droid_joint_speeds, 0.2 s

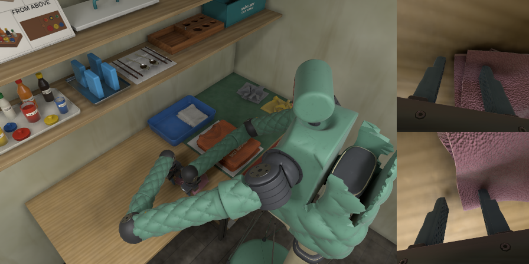R joints 43 14 -85 104 39 -101 90, 525 131 30, 7 -14 -99, -9 -99 14, 40. L joints 55 41 -87 102 70 -73 -122, 646 128 28, -14 -13 -98, -4 -99 14, 44. Torso joints 872. Base. Camera -99 831 1440, 45 -55 -71, -77 -64 0

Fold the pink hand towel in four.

[0.00, 0.00, 0.00, 0.00, 0.00, 0.00, 0.00, 0.64, -0.01, 0.00, 0.00, -0.01, -0.01, 0.01, 0.00, 0.60, 0.000, 0.000, 0.000, 0.00]
